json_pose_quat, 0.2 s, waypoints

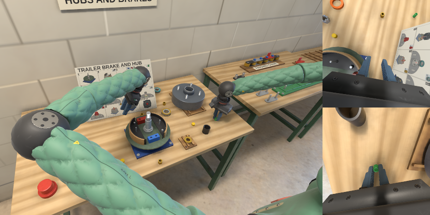R 667 -193 21, 0 0 -100, 93 38 0, 14. L 793 332 128, -2 45 -89, 100 4 -1, 32. Base. Camera 98 456 757, 68 -33 -66, -39 -92 6
{"right": {"position": [0.667, -0.193, 0.021], "rotation": [0.001, -0.558, -0.830, -0.002], "gripper": 0.014}, "left": {"position": [0.793, 0.332, 0.128], "rotation": [0.171, -0.673, -0.701, -0.160], "gripper": 0.032}, "base": [0.000, 0.000, 0.000]}

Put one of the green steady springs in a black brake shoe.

{"right": {"gripper": 0.000}, "left": {"position": [0.819, 0.380, 0.127], "rotation": [0.120, -0.689, -0.705, -0.112]}}
